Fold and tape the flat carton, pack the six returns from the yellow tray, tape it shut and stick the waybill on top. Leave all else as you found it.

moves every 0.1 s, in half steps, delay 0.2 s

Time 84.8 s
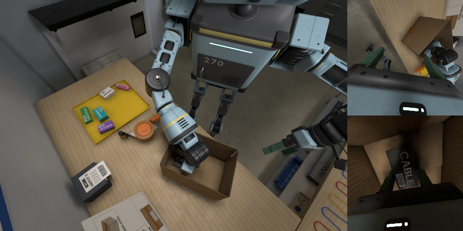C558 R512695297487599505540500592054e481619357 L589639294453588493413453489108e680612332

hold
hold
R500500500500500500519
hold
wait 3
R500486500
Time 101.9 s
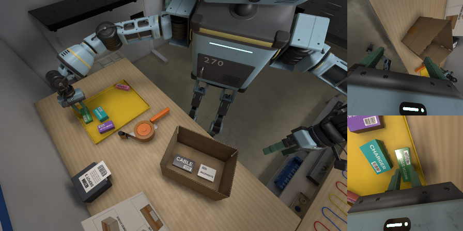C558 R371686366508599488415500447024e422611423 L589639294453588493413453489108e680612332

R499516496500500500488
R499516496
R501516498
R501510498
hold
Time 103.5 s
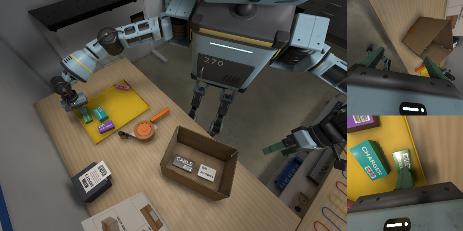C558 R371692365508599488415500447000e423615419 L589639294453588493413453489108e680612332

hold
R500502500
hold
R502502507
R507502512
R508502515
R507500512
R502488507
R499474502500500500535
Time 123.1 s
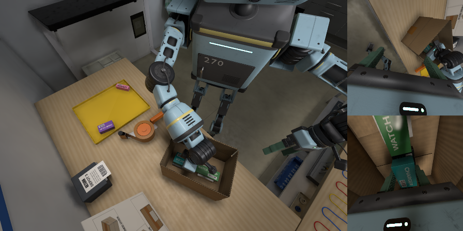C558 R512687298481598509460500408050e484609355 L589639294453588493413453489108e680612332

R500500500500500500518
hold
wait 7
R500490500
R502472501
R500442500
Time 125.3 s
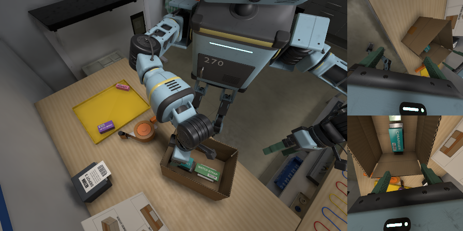C558 R494644296479598503491501400081e467586363 L589639294453588493413453489108e680612332

R384510527510424503503
R380518534510428503500
R380526541512430503503e427506565
R385530544512434501500
R389532547512438501503
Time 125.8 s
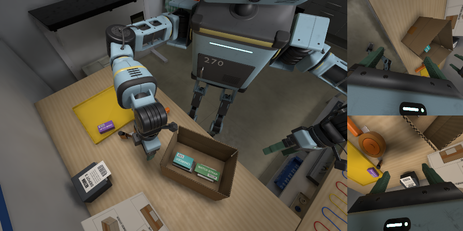C558 R460648304477597495563511423090e445587378 L589639294453588493413453489108e680612332

R391538554514440502500
R394540559515440500503
R399546563517442499500
R402550568517442499504
R409552570518442497500
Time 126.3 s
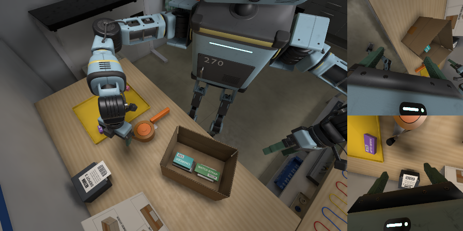C558 R433656317480598495592517466096e431593397 L589639294453588493413453489108e680612332

R415558573521440493504
R425560572524438490500e485520539
R441560566525438486500
R462552552521448485500
R482540534516462486500
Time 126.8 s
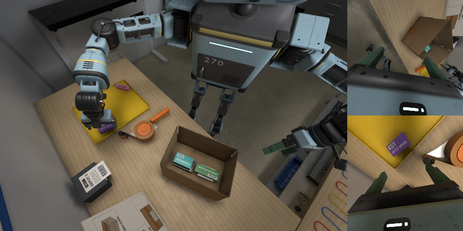C558 R410672336487599504596512523104e425600409 L589639294453588493413453489108e680612332

R493522519511476491500
R498508506504490495505
hold
R500500500500500500500
R500500500499500502497
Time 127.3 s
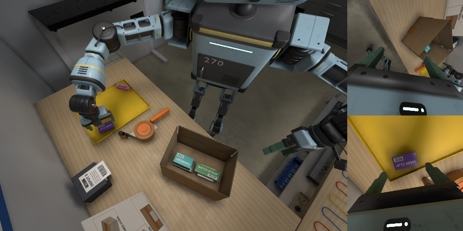C558 R406679343494599512588500548109e425603408 L589639294453588493413453489108e680612332

hold
R500500500500500500500
hold
hold
R501520504
R500542506
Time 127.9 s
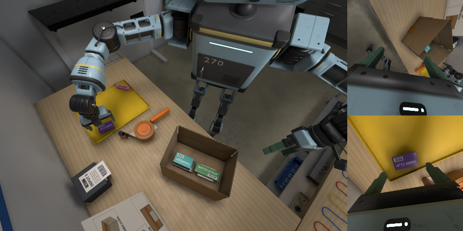C558 R406679343493599512588500548106e425603409 L589639294453588493413453489108e680612332

R498556506
R498556506
R499548504
R500536500
R502520499
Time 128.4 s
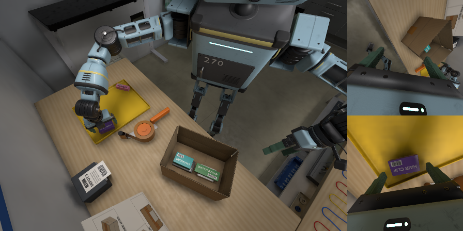C558 R406691344493599512588500548106e426609407 L589639294453588493413453489108e680612332

hold
hold
R498500501500502500468
hold
hold
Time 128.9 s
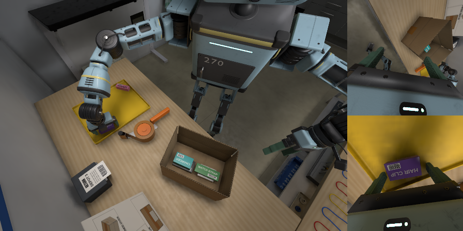C558 R406695344493599512588500548105e426610406 L589639294453588493413453489108e680612332

hold
hold
hold
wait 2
R507476498
R517448492500498500500
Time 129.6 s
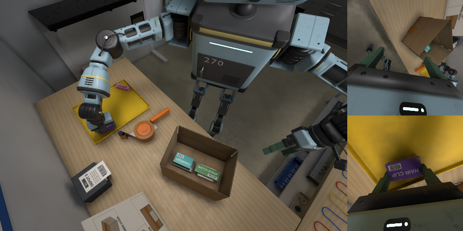C558 R406695344493599512588500547078e426610406 L589639294453588493413453489108e680612332

R538422482500494500500e496456505
R562410472502488501500
R583408463502482501500
R595418459501478498500
R601428454501478498500
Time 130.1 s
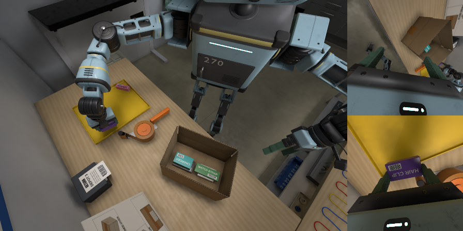C558 R422673338491599511582501557078e426600406 L589639294453588493413453489108e680612332

R605434451501480498500
R610440450500480500500e530466446
R612446451500482500500
R614452449500482500500
R614458449501480498500
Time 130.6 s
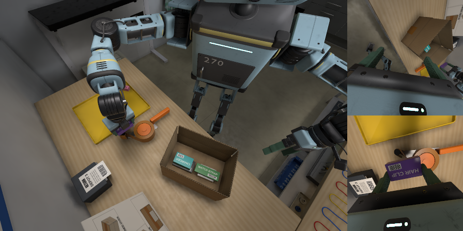C558 R451656324490599509570501571078e433591394 L589639294453588493413453489108e680612332

R614460449501480498500
R617464448500480500500e565476431
R617470446500480500500
R619474447500480500500
R619484447500476500500
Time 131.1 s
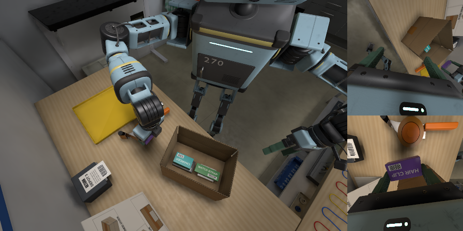C558 R483646310488599508556500583078e450586375 L589639294453588493413453489108e680612332

R619496447498474499500
R609526452498480499500
R593554460500488500500
R553582476500494500500
R517598492
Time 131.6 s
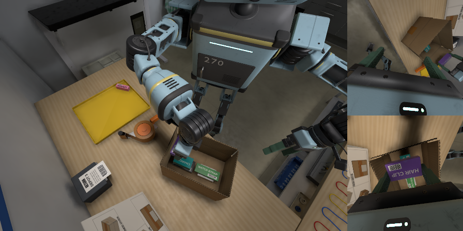C558 R510651299487599507541499591078e474590359 L589639294453588493413453489108e680612332

R498604501
R498598501e505546495
R498580499
R500558500
R499536502
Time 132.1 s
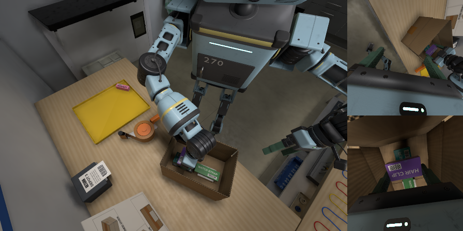C558 R512677298487599506540500592078e478603356 L589639294453588493413453489108e680612332

R499524502
hold
hold
R498508499
hold
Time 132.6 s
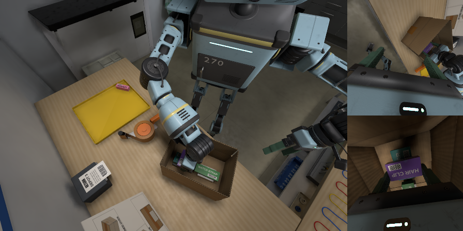C558 R512681298487599506540500592078e479606356 L589639294453588493413453489108e680612332

R500500500
hold
hold
hold
R500500500
hold
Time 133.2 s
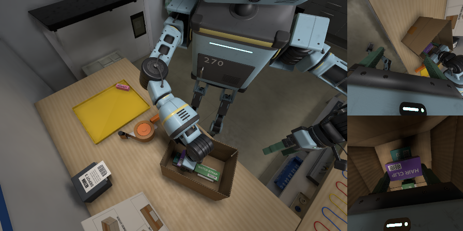C558 R512681298487599506540500592078e478606356 L589639294453588493413453489108e680612332

hold
hold
R500500500500500500520
hold
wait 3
R500492500
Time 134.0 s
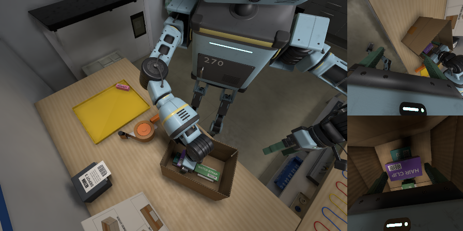C558 R512681298487599506540500592098e478606356 L589639294453588493413453489108e680612332

R500480500
R498458499
R498432499
R500410500
R500400500500500500492
R478404512
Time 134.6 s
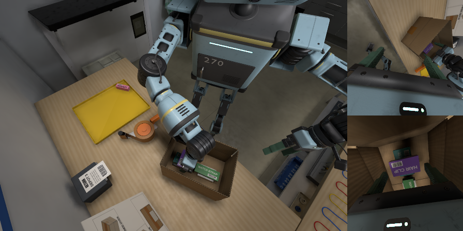C558 R512669298487599506540500592098e476598357 L589639294453588493413453489108e680612332

R445412532498500499489
R416436555495502496500
R401464576491504495496
R398490587489502495500e377484596
R400502594489502495497e386494607
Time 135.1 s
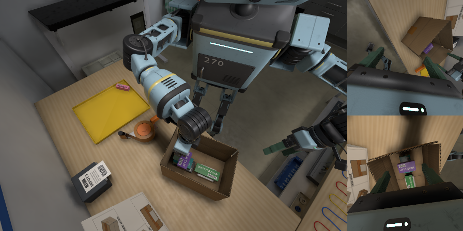C558 R499647306488599502541503591081e456586369 L589639294453588493413453489108e680612332

R404510597491502493500e396506618
R405514598493500494500e411512622
R409522601495500495500
R411522601495500495495
R412524604497498495500
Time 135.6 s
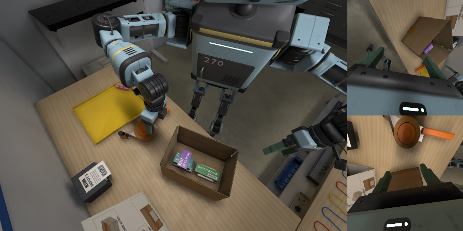C558 R473649332493599493542510590078e429588401 L589639294453588493413453489108e680612332

R416526603497498495497
R418528604497498495500
R420528606497498495497
R420530606497496495500
R424532607499496496497
